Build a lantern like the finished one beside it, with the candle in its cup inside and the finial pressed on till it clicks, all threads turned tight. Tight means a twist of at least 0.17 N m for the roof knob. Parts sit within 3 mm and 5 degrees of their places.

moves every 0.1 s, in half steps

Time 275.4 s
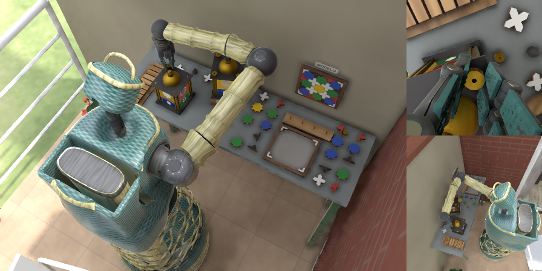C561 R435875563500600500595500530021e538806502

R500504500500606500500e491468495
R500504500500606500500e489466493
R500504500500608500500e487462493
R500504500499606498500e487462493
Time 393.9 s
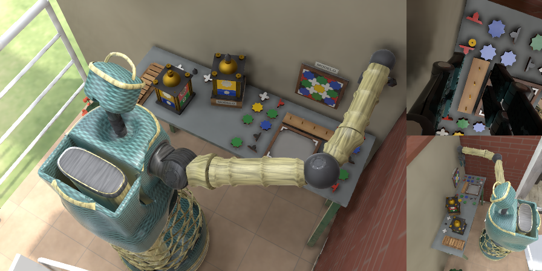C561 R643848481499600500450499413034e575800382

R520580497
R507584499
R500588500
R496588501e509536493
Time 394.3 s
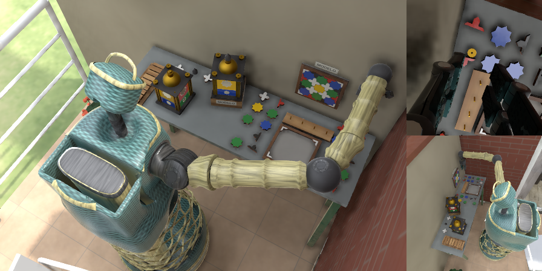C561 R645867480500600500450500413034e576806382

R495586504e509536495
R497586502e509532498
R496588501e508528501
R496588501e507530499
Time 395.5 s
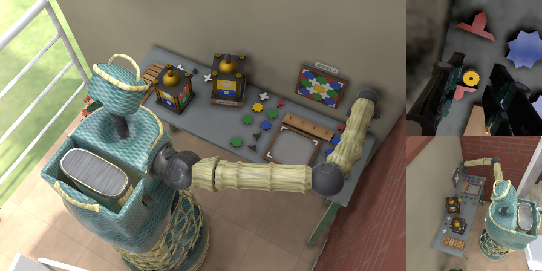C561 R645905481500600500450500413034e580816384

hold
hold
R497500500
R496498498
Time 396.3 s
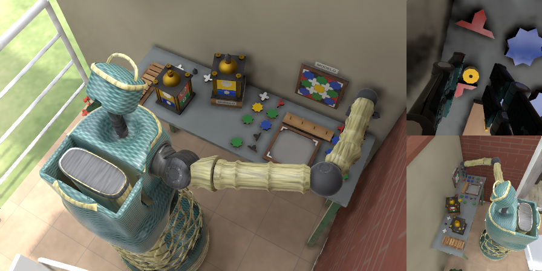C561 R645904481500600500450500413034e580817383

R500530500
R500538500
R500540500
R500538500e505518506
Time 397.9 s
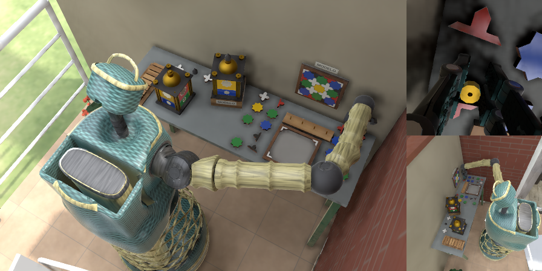C561 R645915481500600500450500413022e581820386

hold
R497498502
hold
R496498501
hold
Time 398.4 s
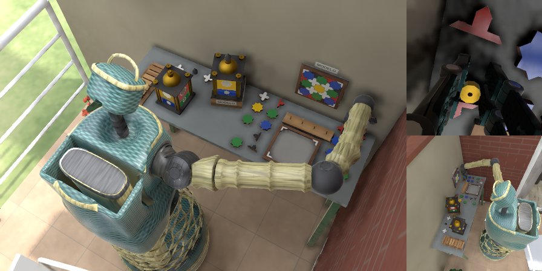C561 R645915481500600500450500413022e581819386

R497496500
R500482500
R500464500
R497432500
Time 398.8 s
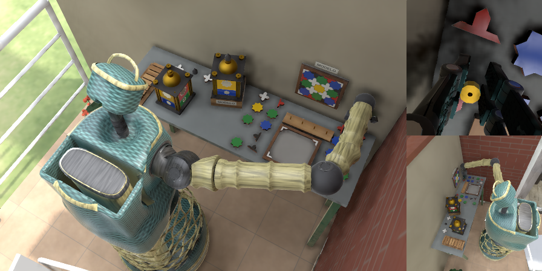C561 R645911481500600500450500413022e580818385

R496406501
R496392501e493480488
R497388502e493480491
R498388501e493480495
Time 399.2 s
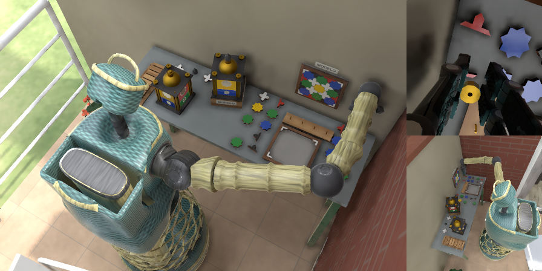C561 R645889481500600500450500413022e578813381

R497388502
R496388501
R492388503
R478398507e493476501
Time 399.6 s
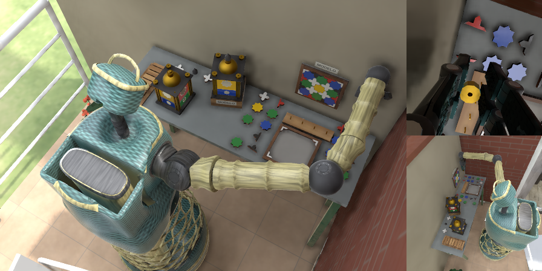C561 R645865481500600500450500413022e576806381

R457412510
R433440515500490500500
R412466521500482500500
R399490523498480501500
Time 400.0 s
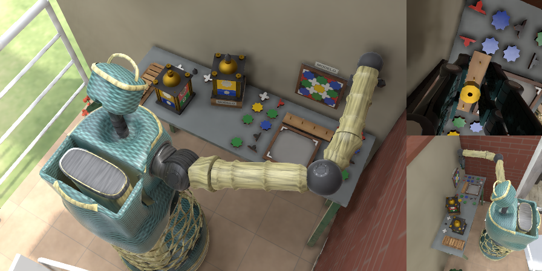C561 R631851484501600500456501410022e574802378

R393504525500482503500e500516480
R393512525500482503500e501520482
R393512525500482503500e500512487
R393512522501482502500
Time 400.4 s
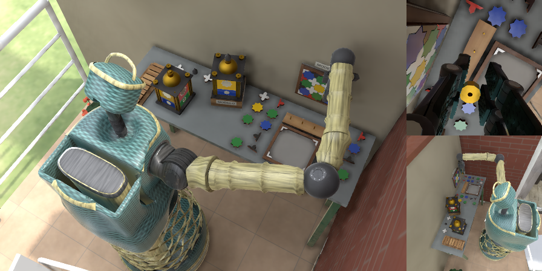C561 R608851490501600500469500405022e574803375

R395514521501482502500
R396516520500482503500
R394514524500482503500e500492510
R388510529500482503500
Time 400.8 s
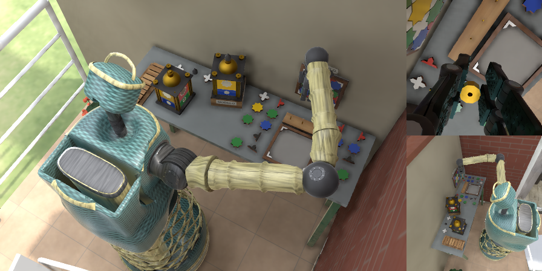C561 R585853495501600500482500402022e573801375

R385510529501482502500
R387510527501482502500
R390510525500482503500
R390510525500482503500e496468536
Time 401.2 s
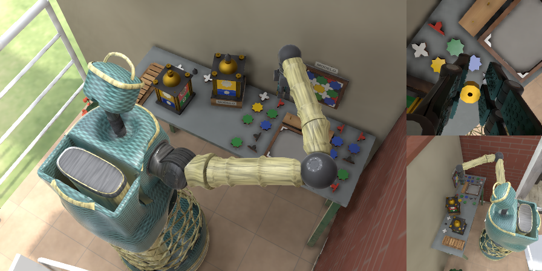C561 R561855500501600500495500400022e572794381

R388512526501482502500e495470542
R388512526501482502500e491464547
R388510526501482502500e488458553
R388510526501482502500e486456557
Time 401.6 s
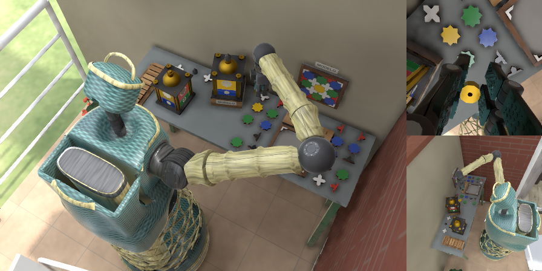C561 R538857506501600500508500400022e570786391

R388512526500482503500e485456565
R390512528500482503500e481456570
R390512528500482503500e477456574
R388510526501482502500e473456577
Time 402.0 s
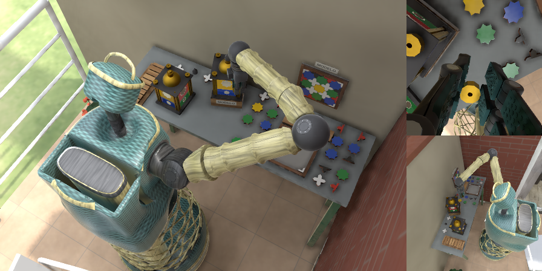C561 R514859512501600499522499402022e565775406

R387510527501482502500e471458583
R387510527501482502500e466460587
R388512526500482503500e462462588
R390510528500482503500e458464589
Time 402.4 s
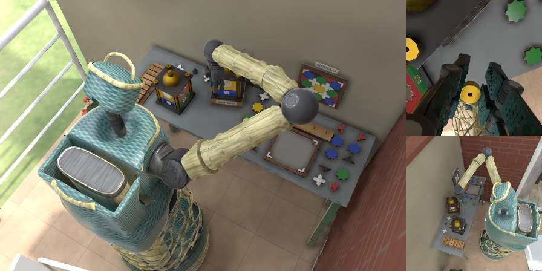C561 R491860517502600500534499406022e557766425

R390510528500482503500e455468591
R388512526501482502500e450470592
R388512526501482502500e446474593
R391510527500482503500e442478591
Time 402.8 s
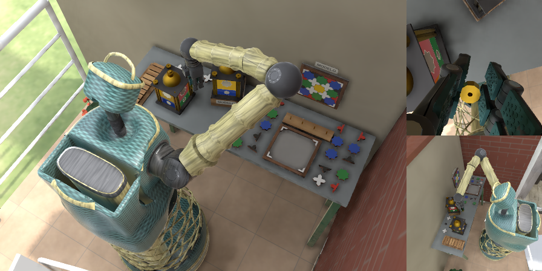C561 R467862522502600500547499412022e546758445

R394510527500484503500e442482588
R413518522501486502500
R435524515501488502500
R463532508
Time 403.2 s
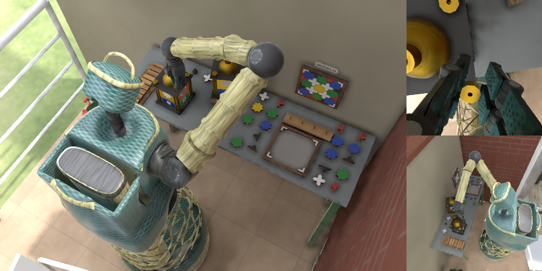C561 R450865527502600500555498417022e534755461

R485534504
R496524501
hold
R498502501
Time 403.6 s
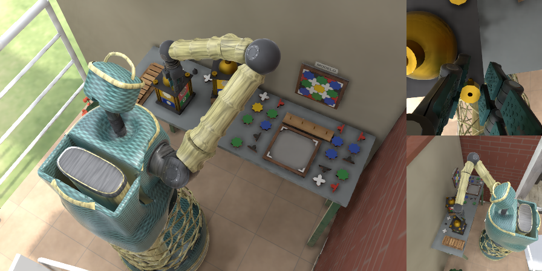C561 R447870527501600500556499417022e532756465

hold
hold
hold
R502502499
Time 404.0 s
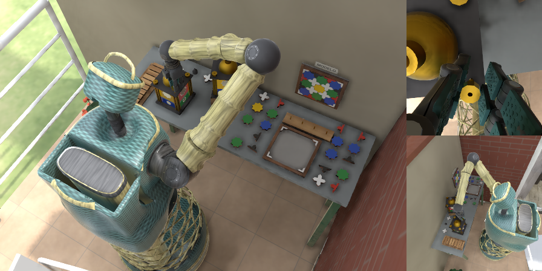C561 R447870528501600500556499417022e532756465

R502504499
R502504499
hold
hold
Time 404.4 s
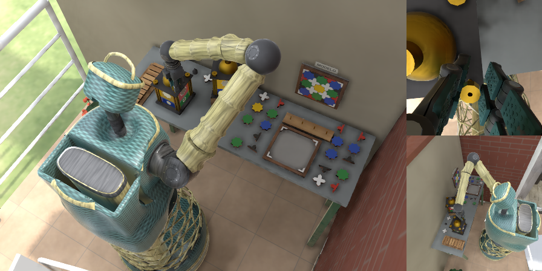C561 R447870527501600500556499417022e533756465

R499508498
R499514498500500503500
R498518501
R500520500
